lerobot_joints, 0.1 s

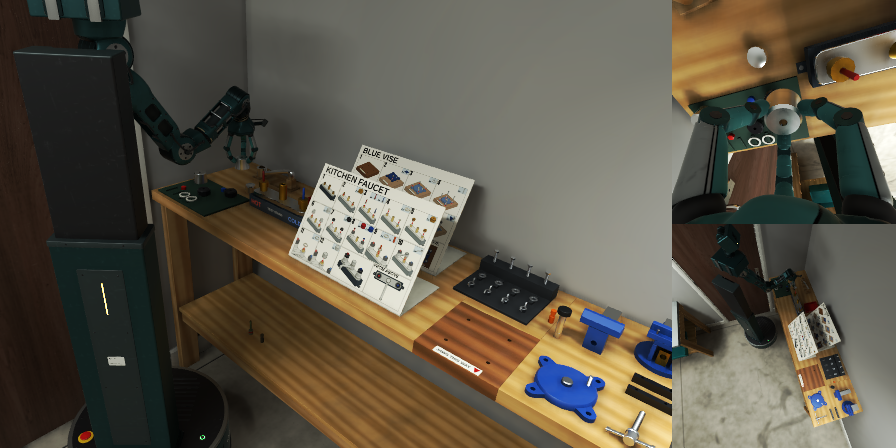R joints 43 26 99 27 -93 145, 453 -285 163, 0 0 -100, -100 -1 0, 40, tips 0 -28 152, 23 13 152, -26 15 152. Torso joints 833. Base. Camera -1285 -526 791, 89 -6 -45, -4 -100 5
{"j1.pos": 43.5, "j2.pos": 25.7, "j3.pos": 98.7, "j4.pos": 26.6, "j5.pos": -92.7, "j6.pos": 145.0, "grip.pos": 27, "thumb_x.pos": 0.0, "thumb_y.pos": -28.1, "thumb_z.pos": 151.9, "index_x.pos": 23.3, "index_y.pos": 13.4, "index_z.pos": 152.2, "middle_x.pos": -25.5, "middle_y.pos": 14.7, "middle_z.pos": 152.1, "t1.pos": 832.6, "forward.pos": 0.0, "left.pos": 0.0, "turn_left.pos": 0.0}

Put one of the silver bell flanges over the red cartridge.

{"j1.pos": 50.0, "j2.pos": 28.8, "j3.pos": 97.8, "j4.pos": 29.2, "j5.pos": -96.7, "j6.pos": 142.9, "grip.pos": 17, "thumb_x.pos": 0.0, "thumb_y.pos": -13.1, "thumb_z.pos": 145.9, "index_x.pos": 2.4, "index_y.pos": 1.1, "index_z.pos": 141.8, "middle_x.pos": -4.7, "middle_y.pos": 3.4, "middle_z.pos": 142.7, "t1.pos": 832.6, "forward.pos": -0.2, "left.pos": 0.0, "turn_left.pos": 0.0}
